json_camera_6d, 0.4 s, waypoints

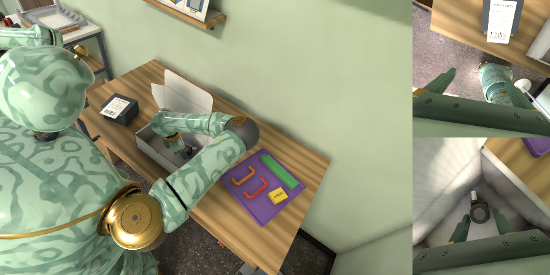R -94 55 911, 23 52 82, 33 75 -57, 51. L -477 -142 792, -11 63 77, 87 44 -24, 110. Base. Camera 779, 11 -63 -77
{"right": {"position": [-0.094, 0.055, 0.911], "rotation": [0.915, -0.405, 0.001, 0.334, 0.752, -0.568], "gripper": 0.051}, "left": {"position": [-0.477, -0.142, 0.792], "rotation": [0.485, -0.641, 0.595, 0.868, 0.435, -0.239], "gripper": 0.110}, "base": [0.000, 0.000, 0.000]}

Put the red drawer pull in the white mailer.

{"right": {"position": [-0.083, 0.023, 0.860], "rotation": [0.914, -0.405, 0.000, 0.333, 0.753, -0.567], "gripper": 0.051}, "left": {"position": [-0.477, -0.143, 0.792], "rotation": [0.485, -0.642, 0.594, 0.868, 0.435, -0.238], "gripper": 0.110}, "base": [0.000, 0.000, 0.001]}
